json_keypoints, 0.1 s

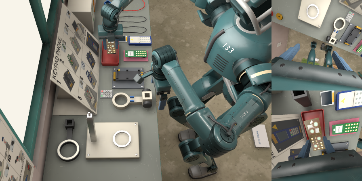R 517 -256 87, 1 0 -100, -100 6 -1, 42. L 393 140 237, 0 0 -100, 0 -100 0, 110. Base. Camera 619 741 1177, -13 -55 -82, -98 18 3
{"right": {"points": [515.7, -255.4, 206.5, 548.0, -257.9, 86.9, 485.7, -254.1, 86.2]}, "left": {"points": [392.4, 140.3, 357.4, 392.6, 75.3, 237.5, 392.4, 205.3, 237.4]}, "base": [0.0, 0.0, 0.000]}

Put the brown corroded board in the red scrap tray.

{"right": {"points": [520.3, -263.2, 184.7, 549.8, -267.7, 65.0, 492.8, -259.8, 64.4]}, "left": {"points": [392.5, 140.2, 357.4, 392.7, 75.1, 237.4, 392.5, 205.1, 237.4]}, "base": [-0.2, -0.2, 0.000]}
